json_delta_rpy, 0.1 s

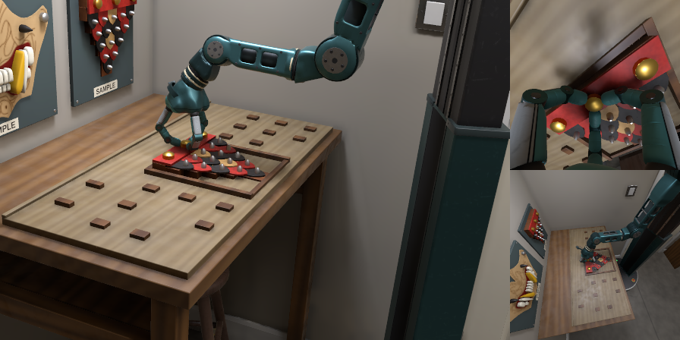R 470 -111 46, -1 1 -100, -100 3 1, 23, tips 0 -21 136, 17 10 137, -16 9 137. Base. Camera 336 1295 601, -2 -92 -39, -100 -1 7

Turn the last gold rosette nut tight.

{"arm": {"rotation": {"roll": 0.0, "pitch": 0.0, "yaw": -0.6}, "grip": 0.18, "thumb": {"thumb_x": 0.0, "thumb_y": -1.8, "thumb_z": 0.2}, "index": {"index_x": 1.1, "index_y": 0.4, "index_z": -0.1}, "middle": {"middle_x": -1.0, "middle_y": 0.3, "middle_z": -0.1}}}
